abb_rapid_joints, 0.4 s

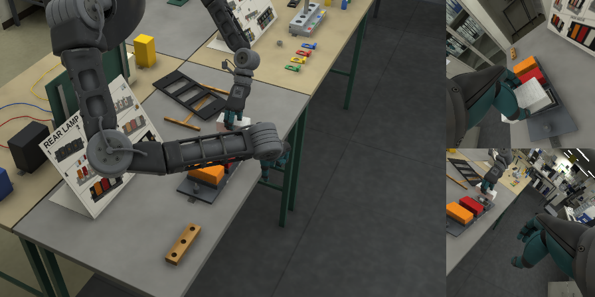R joints 27 44 -39 92 -101 64 126, 504 -211 291, 0 0 -100, 26 97 0, 44, tips 15 17 124, 24 75 125, 6 77 125, -10 40 66. L joints 22 50 -69 94 86 -43 -76, 328 167 134, 1 -1 -100, 13 99 0, 50, tips 15 -14 124, 24 -79 125, 6 -79 125, -10 -43 56. Torso joints 651. Base. Camera 587 -1222 1280, -15 73 -67, 98 20 0
T_ROB_R: MoveAbsJ [26.5,44.3,-39.1,91.7,-100.6,64.4,126.0], vmax, fine, tool0;
T_ROB_R: g_MoveTo 44.1;
T_ROB_R: Set_thumb [14.9,16.9,124.1];
T_ROB_R: Set_index [23.6,75.5,124.9];
T_ROB_R: Set_middle [6.4,76.6,125.4];
T_ROB_R: Set_ring [-9.9,40.1,65.5];
T_ROB_L: MoveAbsJ [22.5,49.9,-68.8,94.4,85.6,-42.9,-75.9], vmax, fine, tool0;
T_ROB_L: g_MoveTo 49.7;
T_ROB_L: Set_thumb [14.9,-14.5,124.3];
T_ROB_L: Set_index [23.9,-79.0,125.4];
T_ROB_L: Set_middle [6.4,-79.2,125.2];
T_ROB_L: Set_ring [-10.4,-43.1,56.2];
Set_torso [650.8];
Set_base [0.0,0.0,0.0];

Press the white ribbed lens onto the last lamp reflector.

T_ROB_R: MoveAbsJ [26.5,44.3,-39.0,91.7,-100.6,64.4,126.0], vmax, fine, tool0;
T_ROB_R: g_MoveTo 44.4;
T_ROB_R: Set_thumb [14.6,16.5,124.4];
T_ROB_R: Set_index [23.5,75.4,124.9];
T_ROB_R: Set_ring [-9.9,40.1,65.6];
T_ROB_L: MoveAbsJ [22.5,43.3,-70.8,86.4,86.5,-46.3,-86.5], vmax, fine, tool0;
T_ROB_L: g_MoveTo 34.8;
T_ROB_L: Set_thumb [18.0,-51.6,113.3];
T_ROB_L: Set_index [22.1,-58.2,121.4];
T_ROB_L: Set_middle [5.3,-60.2,119.2];
T_ROB_L: Set_ring [-10.4,-42.3,56.7];
